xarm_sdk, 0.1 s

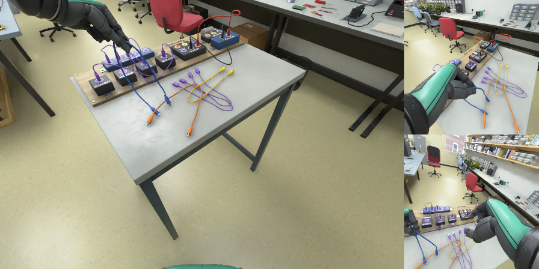R 638 5 342, 22 41 -88, 97 3 25, 15, tips 15 26 124, 15 68 126, 7 44 74, -10 40 65, -21 39 59. L 615 186 200, 5 -55 -83, -100 -8 -1, 0, tips 11 -42 125, 17 -49 125, 6 -45 63, -10 -43 56, -22 -42 51. Base. Head 0 40. Camera 162 0 401, 64 0 -77, 0 -100 0
right.set_servo_cartesian([638.4, 5.3, 342.5, 164.1, -23.3, 98.0])
right.set_gripper_position(133)
right.move_thumb(14.6, 25.8, 123.9)
right.move_index(15.4, 67.8, 125.7)
right.move_middle(6.5, 43.8, 73.8)
right.move_ring(-9.9, 39.8, 65.3)
right.move_little(-21.3, 38.7, 58.9)
left.set_servo_cartesian([614.6, 186.0, 199.8, -179.3, -33.6, -85.9])
left.set_gripper_position(0)
left.move_thumb(11.5, -41.9, 125.2)
left.move_index(16.9, -49.3, 125.0)
left.move_middle(6.5, -44.9, 62.7)
left.move_ring(-10.1, -43.4, 55.6)
left.move_little(-22.0, -41.7, 50.7)
base.move(0.0, 0.0, 0.0)
head.move(0.0, 39.9)

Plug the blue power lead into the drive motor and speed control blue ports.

right.set_servo_cartesian([648.5, -6.0, 323.1, 156.8, -12.4, 111.3])
right.set_gripper_position(135)
right.move_thumb(14.5, 26.3, 123.9)
right.move_index(14.8, 67.7, 125.5)
right.move_middle(6.5, 43.8, 73.7)
right.move_ring(-10.0, 39.9, 65.5)
right.move_little(-21.3, 38.9, 59.7)
left.set_servo_cartesian([623.3, 192.6, 221.6, -179.3, -33.6, -84.0])
left.move_thumb(16.9, -63.0, 117.6)
left.move_index(20.1, -31.3, 117.3)
left.move_middle(6.5, -44.4, 63.0)
left.move_ring(-10.0, -43.0, 55.6)
left.move_little(-21.5, -41.4, 51.0)
base.move(-0.1, 0.1, 0.0)
head.move(0.2, 39.8)
